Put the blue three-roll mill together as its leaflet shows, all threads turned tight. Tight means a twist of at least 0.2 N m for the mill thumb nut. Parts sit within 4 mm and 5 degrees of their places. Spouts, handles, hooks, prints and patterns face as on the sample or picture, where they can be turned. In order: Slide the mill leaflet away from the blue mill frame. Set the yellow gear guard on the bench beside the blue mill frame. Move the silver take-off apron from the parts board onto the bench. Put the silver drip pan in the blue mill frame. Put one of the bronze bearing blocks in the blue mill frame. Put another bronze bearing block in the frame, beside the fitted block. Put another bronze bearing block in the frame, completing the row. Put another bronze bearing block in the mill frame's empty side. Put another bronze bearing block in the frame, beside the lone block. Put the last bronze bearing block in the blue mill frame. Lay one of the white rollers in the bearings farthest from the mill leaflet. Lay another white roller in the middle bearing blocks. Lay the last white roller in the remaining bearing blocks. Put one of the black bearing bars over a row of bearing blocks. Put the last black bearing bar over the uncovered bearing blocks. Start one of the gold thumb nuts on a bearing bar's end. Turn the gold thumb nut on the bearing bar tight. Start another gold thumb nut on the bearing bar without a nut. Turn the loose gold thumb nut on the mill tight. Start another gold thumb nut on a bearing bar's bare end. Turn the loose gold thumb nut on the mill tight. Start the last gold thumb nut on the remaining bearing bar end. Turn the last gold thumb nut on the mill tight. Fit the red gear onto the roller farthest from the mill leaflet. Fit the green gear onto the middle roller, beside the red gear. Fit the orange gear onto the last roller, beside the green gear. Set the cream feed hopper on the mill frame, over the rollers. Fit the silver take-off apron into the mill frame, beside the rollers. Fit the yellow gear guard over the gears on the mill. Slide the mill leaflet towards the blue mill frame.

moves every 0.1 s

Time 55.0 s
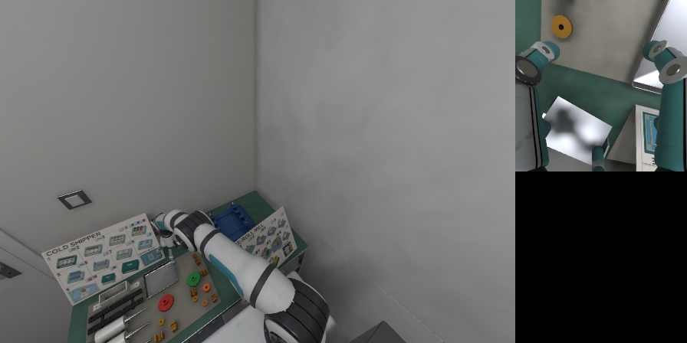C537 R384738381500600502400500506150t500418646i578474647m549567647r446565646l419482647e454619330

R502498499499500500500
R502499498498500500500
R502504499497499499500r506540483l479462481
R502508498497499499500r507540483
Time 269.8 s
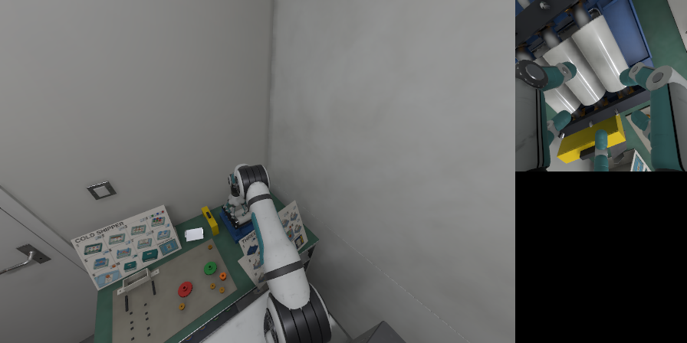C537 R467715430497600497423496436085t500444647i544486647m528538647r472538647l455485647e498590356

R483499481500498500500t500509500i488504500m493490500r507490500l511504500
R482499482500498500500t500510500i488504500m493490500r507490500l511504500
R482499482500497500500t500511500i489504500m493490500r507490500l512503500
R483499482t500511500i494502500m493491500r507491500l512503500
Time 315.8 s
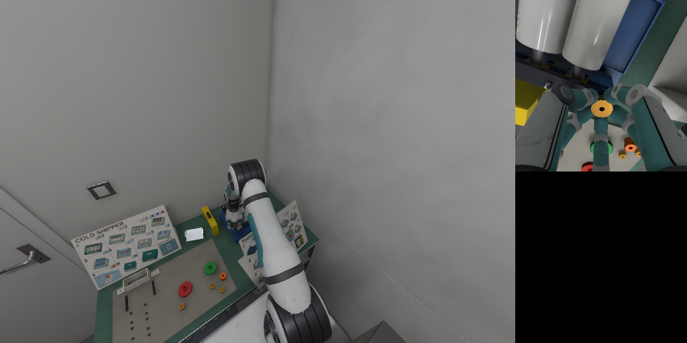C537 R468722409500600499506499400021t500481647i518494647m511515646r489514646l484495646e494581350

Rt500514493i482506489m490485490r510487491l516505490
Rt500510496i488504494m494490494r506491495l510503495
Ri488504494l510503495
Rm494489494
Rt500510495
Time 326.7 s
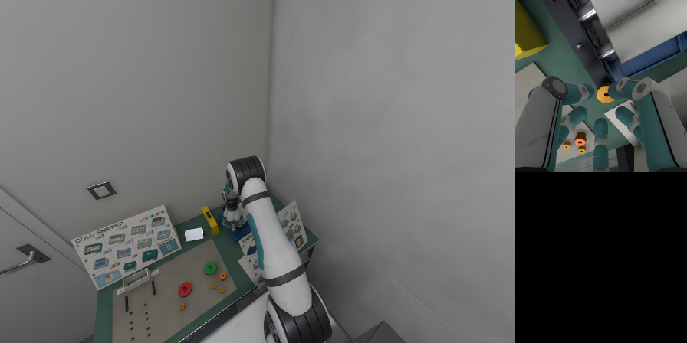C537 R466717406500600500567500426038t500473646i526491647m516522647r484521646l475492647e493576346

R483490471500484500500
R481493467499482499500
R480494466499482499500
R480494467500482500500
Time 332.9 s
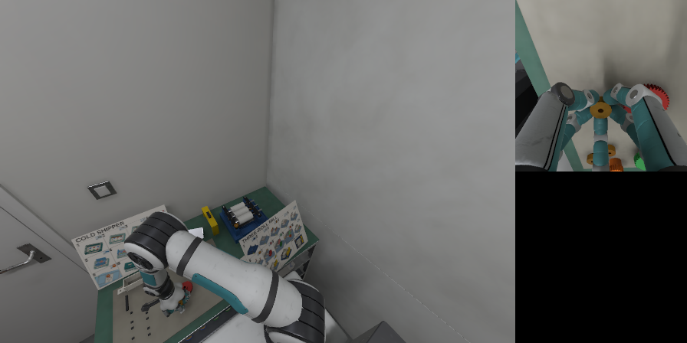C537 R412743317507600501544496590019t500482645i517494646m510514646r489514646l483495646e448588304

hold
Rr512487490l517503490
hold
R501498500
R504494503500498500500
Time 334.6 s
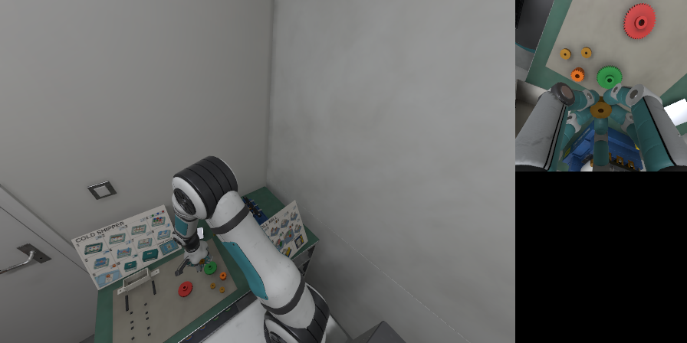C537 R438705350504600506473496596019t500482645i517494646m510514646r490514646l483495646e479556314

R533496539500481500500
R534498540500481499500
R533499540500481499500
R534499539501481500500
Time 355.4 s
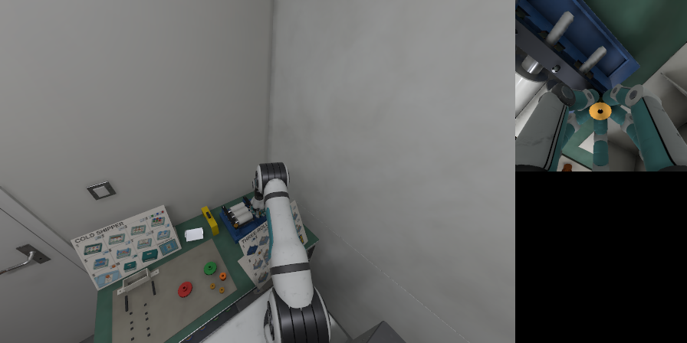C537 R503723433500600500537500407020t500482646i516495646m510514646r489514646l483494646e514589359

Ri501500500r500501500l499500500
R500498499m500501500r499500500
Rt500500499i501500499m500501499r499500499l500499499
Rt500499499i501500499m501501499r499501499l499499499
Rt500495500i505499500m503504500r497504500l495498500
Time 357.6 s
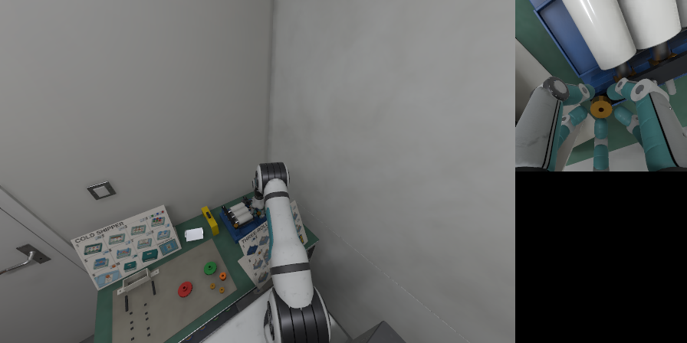C537 R503722433500600500568500573036t500474646i525492647m515521647r485521646l476492647e514589359

R501499499500449500500
R501499499500448500500
R501499499500448500500
R500499499500448500500
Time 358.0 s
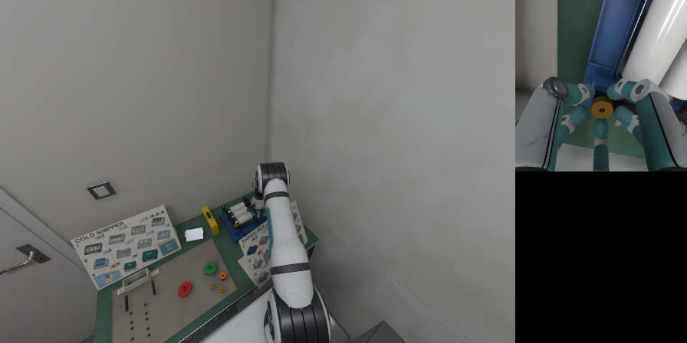C537 R503722433499600500495500600036t500474646i525492647m515521647r485521646l476492647e514589359

R500499499500448500500
R500499499500449500500
R500499499501449500500
R500499499501448500500
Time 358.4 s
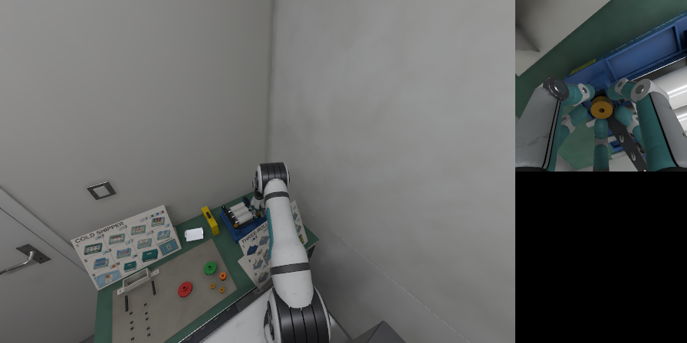C537 R503722433499600500426500567036t500474646i525492647m515521647r485521646l476492647e514589359

R500498499500448500500
R500498499500448500500
R501499499500449500500
R501499499501449500500
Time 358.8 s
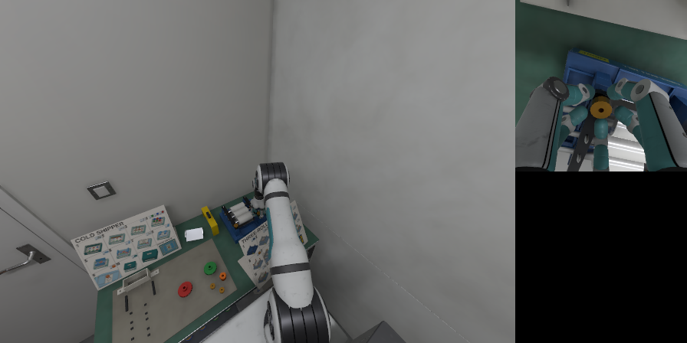C537 R503722433499600500400499493036t500474646i525492647m515521647r485521646l476492647e514589359

R500499499501448500500
R500499498500448500500
R500499499500448500500
R501499499501449500500
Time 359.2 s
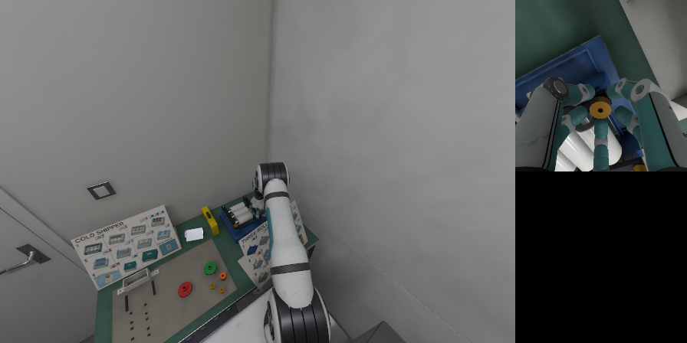C537 R503722433499600500435499424036t500474646i525492647m515521647r485521646l476492647e514589359

R501500499501449500500
R500500499500455500500
R500500499500474500500
R500499499
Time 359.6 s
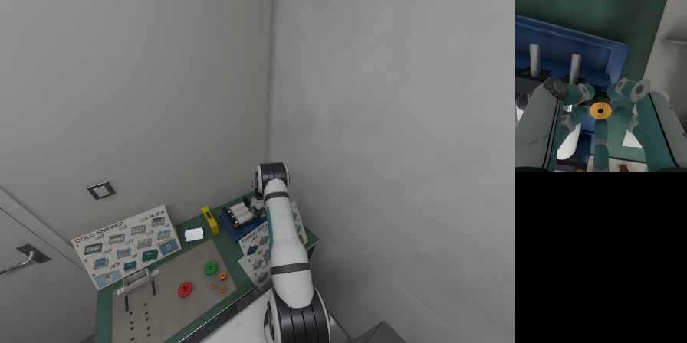C537 R503722433500600500491500400036t500474646i525492647m515521647r485521646l476492647e514589359

hold
Rt500502500i497501500m499498500r501498500l503501500
Rt500505500i495502500m496495500r503496500l505502500
Rt500509500i495502500r505493500l505502500
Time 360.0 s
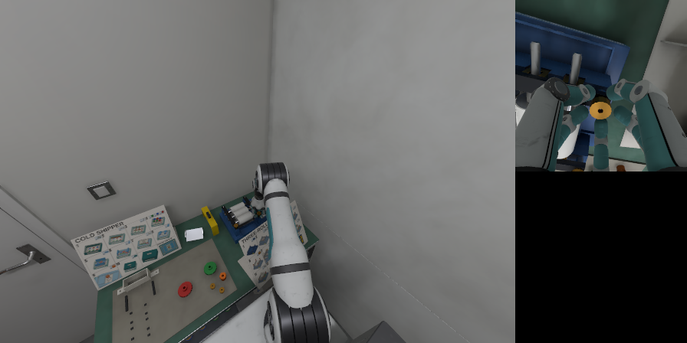C537 R503722433500600500492500400032t500476646i523493647m514519647r486520646l477492647e514589359

Rt500505500i495502500m497496500r503496500l505502500
Rt500505500i494502500m497496500r503496500l506502500
Rt500501499i498501499m499498499r501499499l503501499
Rt500505497i493502496m495494496r505494496l508502495
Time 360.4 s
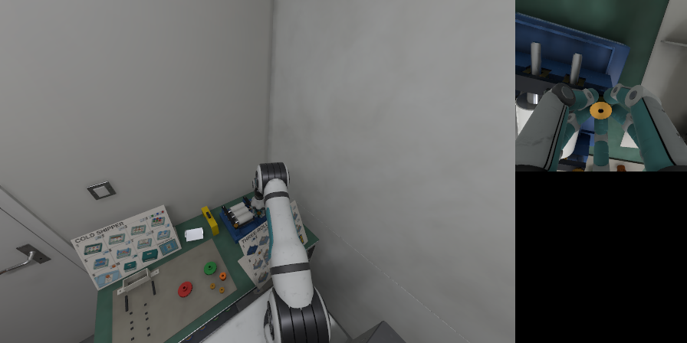C537 R503722433499600500491500400023t500481647i518494647m511516647r489516647l481494648e514589359

Rt500508495i489503493m493490493r507490493l512504492
Rt500509495m493490493
Rt500508496
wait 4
R501497499
hold
Rm492491494l512505493
Rt500508496i489503494r507490494
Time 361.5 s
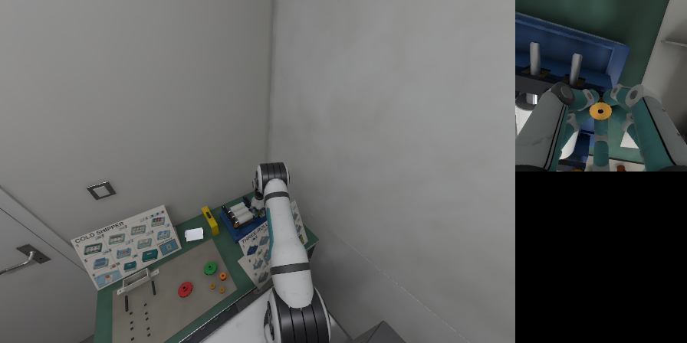C537 R503723433499600500491500400020t500482646i517495646m511514646r489514646l482494646e514589359

Rt500509496l513505493
Rt500511495i487503492m490489492r509488492l515506491
R501497499500516500500t500512494i485504491m489487491r509487491l517506490
R501497499500537500500
R501497498500548500500
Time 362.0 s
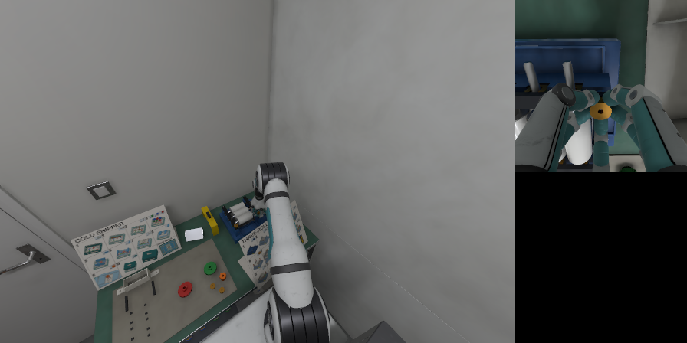C537 R503723433499600500456500410019t500483646i516495645m510514646r489515646l482494646e514589359

R501497499500551500500i486503492
R501497499500552500500
R501497499500552500500
R501497499500552500500
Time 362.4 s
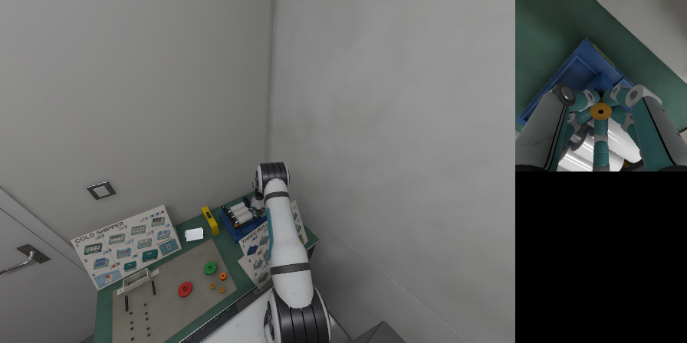C537 R503723433499600500405500468019t500483646i516495645m511514646r489515646l482494646e514589359

R501497499500552500500
R501497499500552500500
R501497499500552500500
R501497499500552500500
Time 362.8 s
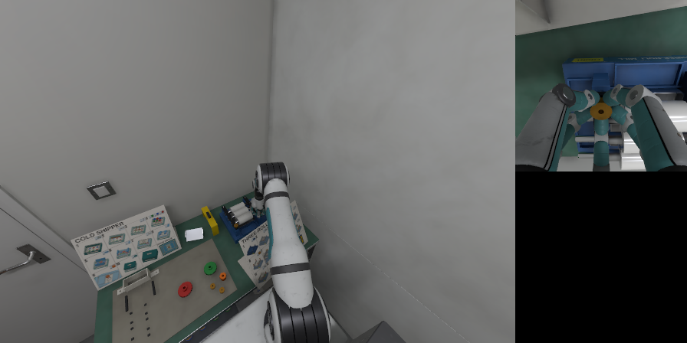C537 R503723432500600500411500546019t500483646i516495645m511514646r490515646l483494646e514589359

R501497499500551500500
R501497499500551500500
R501497499500552500500m488487489r509486491l516506490
R502497499500552500500
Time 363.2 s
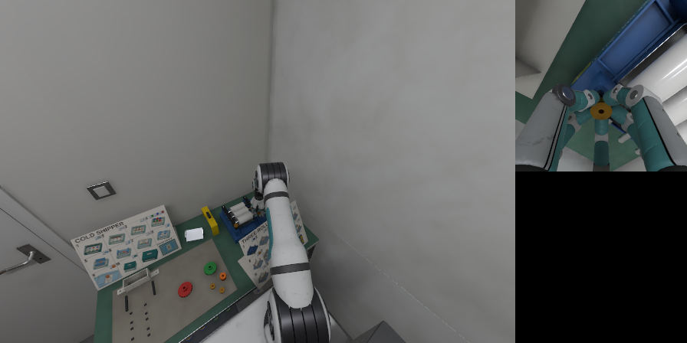C537 R503723432500600500470500595019t500483646i517495646m511514646r490515646l483494646e514589359

R502497499500552501500
R502497499500552501500
R502497499500552500500
R502497499500552500500
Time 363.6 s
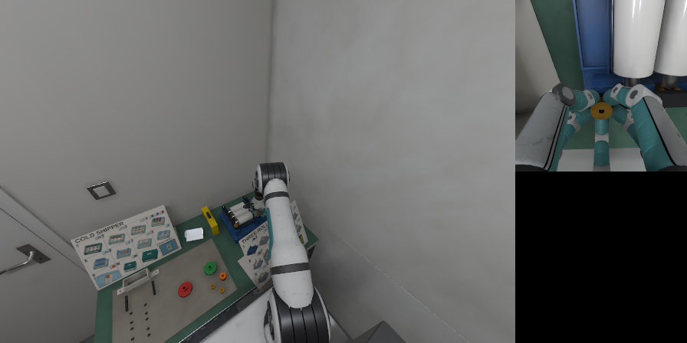C537 R503723432500600500547500588019t500483646i517495646m512514646r491515645l483494646e514589359

R501497499500552500500
R502497499500552500500m486488490r507486492l515506491
R502497499500552500500
R502497499500552500500
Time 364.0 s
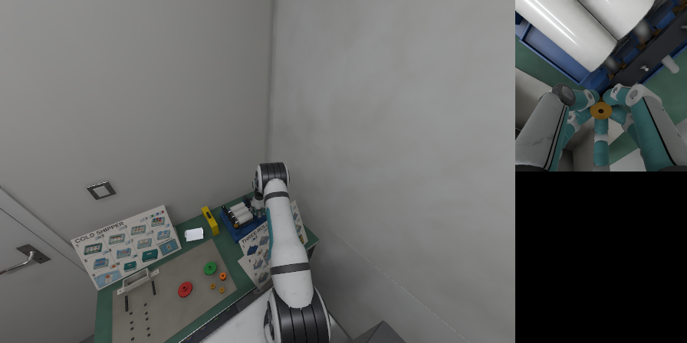C537 R503723433500600500596500527019t500482646i517495646m511514646r490514646l483494646e514589359

R502497499500552500500
R502497498500552500500
R501497498500552500500
R501497499500551500500
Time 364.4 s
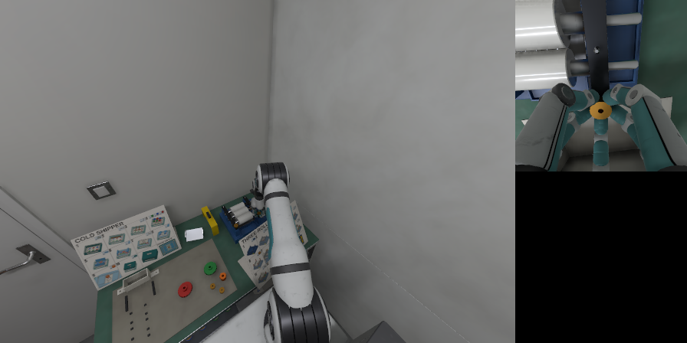C537 R503723433500600500587500450019t500482646i517494646m511514646r490514646l483494646e514589359

R501497499500551500500
R501497498500552500500
R501497498500544500500t500507496i492502496m493493495r505492495l510505495
R501497499500523500500t500501499i499500499m499499499r501499499l502501499
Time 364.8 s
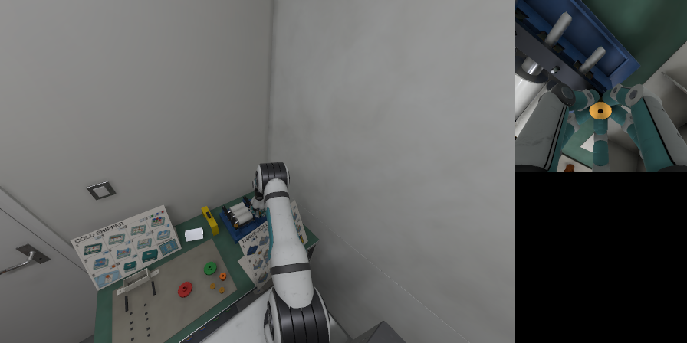C537 R503723432499600500536500407020t500482646i517494646m511514646r489514646l482493646e514589359

R501497499500507500500t500499500i501500500m500501500r500501500l500500499
Rm500501500l500500499
Rt500500499i501500500m500501500r500500499l500500499
Rt500499500m501501500r500500499l500500499
Rt500496500i504499500m502503500r498503500l497499500
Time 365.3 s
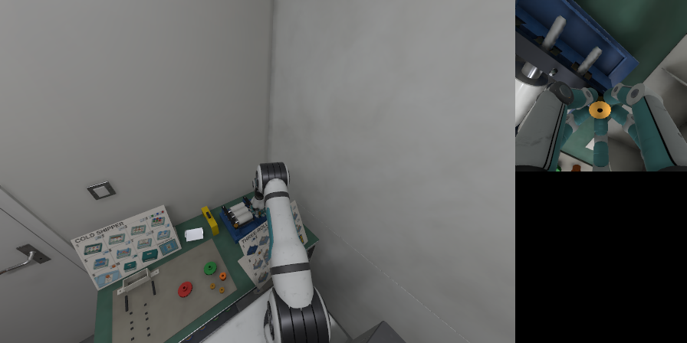C537 R503722433499600500534500406024t500480646i518494646m511516646r488516646l480493646e514589359

Rt500494500i505498500m503504500r496505500l495499500
Ri505498500m503504500l495499500
Rl497500500
Ri503499500
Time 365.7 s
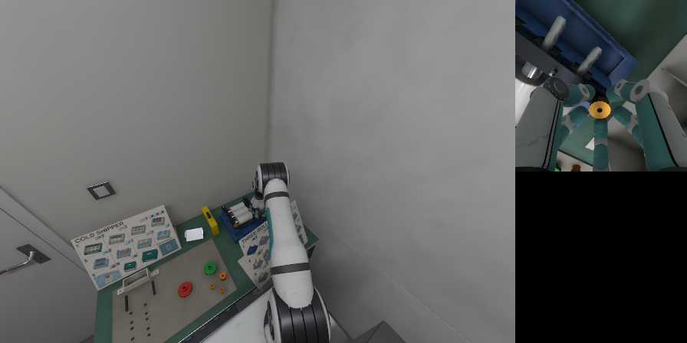C537 R503722433500600500534500406035t500474646i523492646m515520646r485520646l475492646e514589359

Ri502500501m501501501r500501501
R500498498500492500500
R500498499500472500500
R500499499500455500500
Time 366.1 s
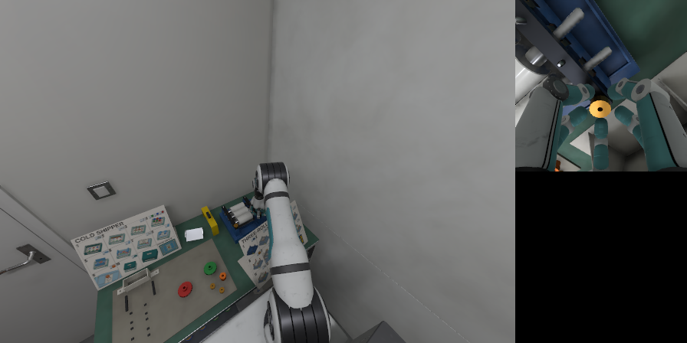C537 R503722433500600500560500420036t500474646i525492647m515521647r485521647l475492646e514589359

R501499499500449500500
R501499499500448500500
R500499499501448500500
R500499498501449500500
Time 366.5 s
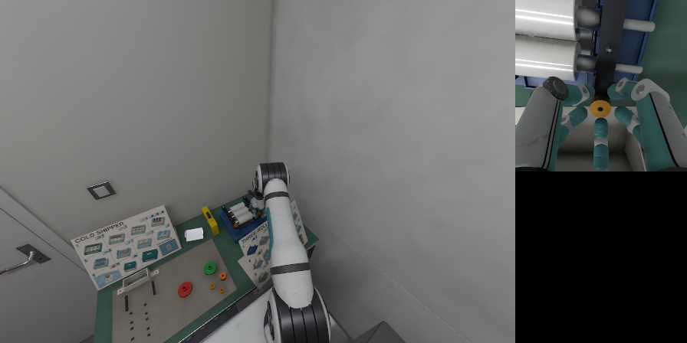C537 R503722433500600500599500487036t500474646i525492647m515521647r485521647l475492646e514589359

R500498499500449500500
R501499500500448500500
R501499499500448500500
R500499499500448500500
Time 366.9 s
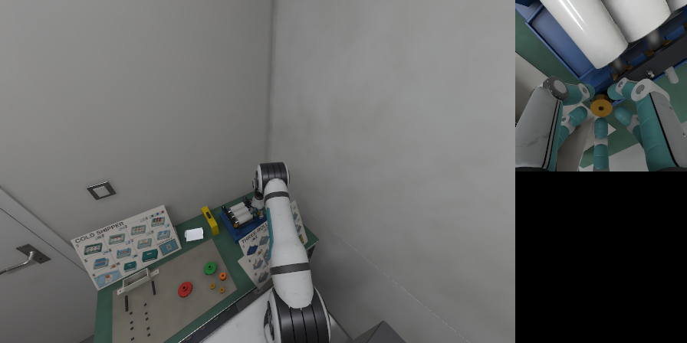C537 R503722433500600500579500561036t500474646i525492647m515521647r485521647l475492646e514589359

R500499499500449500500
R500499499500449500500
R500499499500448500500
R500499499500448500500
